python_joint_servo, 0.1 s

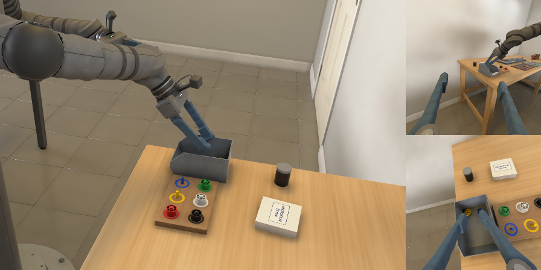R joints 90 26 -111 91 -155 73 77, 698 -127 91, 64 -7 -77, -20 -98 -8, 31. L joints -24 44 6 124 118 -28 112, 474 248 154, 75 -66 -7, -66 -74 -12, 124. Camera 661 -1083 690, 3 85 -52, 100 2 8
right.servo_j([1.563, 0.460, -1.937, 1.595, -2.703, 1.279, 1.343])
right.gripper.move(0.031)
left.servo_j([-0.410, 0.774, 0.106, 2.156, 2.067, -0.489, 1.961])
left.gripper.move(0.124)

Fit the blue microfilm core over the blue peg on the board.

right.servo_j([1.490, 0.414, -1.926, 1.436, -2.688, 1.178, 1.322])
right.gripper.move(0.029)
left.servo_j([-0.411, 0.774, 0.106, 2.156, 2.068, -0.490, 1.960])
